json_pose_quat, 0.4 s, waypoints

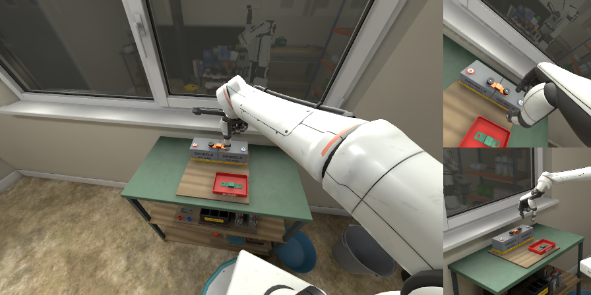R 483 370 221, 0 1 -100, 95 30 1, 37, tips 21 26 176, 21 107 178, 9 62 105, -14 56 94, -30 56 84. Camera 16 192 644, 66 30 -69, 41 -91 0
{"arm": {"position": [0.483, 0.370, 0.221], "rotation": [0.001, -0.593, -0.805, -0.004], "gripper": 0.037, "thumb": [0.021, 0.026, 0.176], "index": [0.021, 0.107, 0.178], "middle": [0.009, 0.062, 0.105], "ring": [-0.014, 0.056, 0.094], "little": [-0.030, 0.056, 0.084]}}

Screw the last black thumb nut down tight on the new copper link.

{"arm": {"position": [0.426, 0.337, 0.231], "rotation": [0.002, -0.592, -0.806, 0.001], "gripper": 0.038, "thumb": [0.022, 0.025, 0.177], "ring": [-0.014, 0.057, 0.094]}}
